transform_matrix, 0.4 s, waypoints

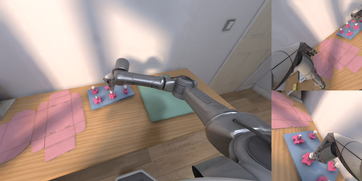R 686 15 96, 0 0 -100, 73 69 0, 0, tips 17 41 135, 18 52 134, 7 47 70, -11 45 62. L 381 500 324, 0 0 -100, -100 0 0, 104, tips 9 10 133, 25 -112 135, 7 -113 135, -11 -113 131. Base. Head -15 44. Camera 134 -19 595, 69 -18 -70, -26 -97 0
right matrix: -0.685 0.728 -0.001 0.686 0.728 0.685 -0.001 0.015 0.000 -0.001 -1.000 0.096; gripper: 0.000; thumb: 0.017 0.041 0.135; index: 0.018 0.052 0.134; middle: 0.007 0.047 0.070; ring: -0.011 0.045 0.062
left matrix: 0.000 -1.000 -0.003 0.381 -1.000 0.000 -0.002 0.500 0.002 0.003 -1.000 0.324; gripper: 0.104; thumb: 0.009 0.010 0.133; index: 0.025 -0.112 0.135; middle: 0.007 -0.113 0.135; ring: -0.011 -0.113 0.131
base: 0.000 0.000 0.000
head: -0.259 0.774

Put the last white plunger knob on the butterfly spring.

right matrix: -0.686 0.728 0.000 0.685 0.728 0.686 -0.002 0.015 -0.001 -0.001 -1.000 0.098; thumb: 0.018 0.049 0.133; index: 0.019 0.051 0.134; middle: 0.007 0.047 0.076; ring: -0.011 0.044 0.068
left matrix: 0.000 -1.000 -0.003 0.380 -1.000 0.000 -0.002 0.500 0.002 0.003 -1.000 0.325
